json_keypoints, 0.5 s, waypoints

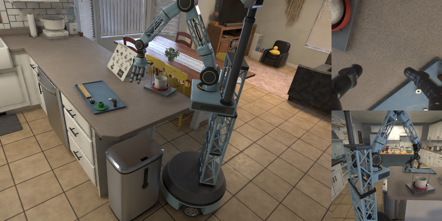R 601 -143 180, 1 0 -100, 12 99 0, 80, tips 0 -59 176, 30 124 157, 0 44 178, -30 123 158. Base. Camera 248 1515 923, 6 -85 -52, -99 -13 10
{"arm": {"points": [599.3, -143.0, 299.8, 594.8, -193.2, 179.9, 606.6, -93.4, 179.8], "thumb": [0.0, -59.5, 175.9], "index": [30.3, 124.5, 157.0], "middle": [0.0, 44.3, 177.9], "ring": [-30.3, 123.2, 158.4]}, "base": [0.0, 0.0, 0.000]}

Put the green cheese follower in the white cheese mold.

{"arm": {"points": [694.0, -35.1, 276.8, 691.8, -73.0, 156.6, 700.6, 3.3, 157.0], "thumb": [0.0, -40.7, 175.9], "index": [30.3, 124.3, 157.2], "middle": [0.0, 38.1, 177.9], "ring": [-30.3, 124.2, 157.6]}, "base": [0.1, 0.0, 0.000]}
